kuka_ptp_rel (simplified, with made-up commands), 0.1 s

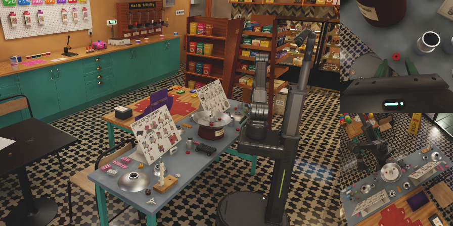R joints 86 58 97 47 52 30, 167 -349 59, 56 26 -79, 42 -91 0, 48. Torso joints 531. Base. Camera 130 1826 1093, 26 -87 -41, -96 -29 0

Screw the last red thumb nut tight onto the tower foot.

PTP_REL {A1 -0.97, A2 1.38, A3 -0.07, A4 1.49, A5 -1.15, A6 -0.94}
